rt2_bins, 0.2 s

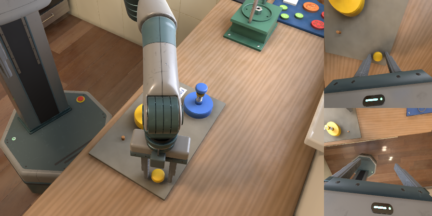R 496 -250 1172, 0 0 -100, 0 -100 0, 128. L 776 -5 890, 0 0 -100, 78 62 0, 51. Camera 1029 -265 1624, -44 44 -78, 68 73 4

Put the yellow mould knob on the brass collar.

0 128 128 128 128 128 128 0 128 128 128 128 128 128 200
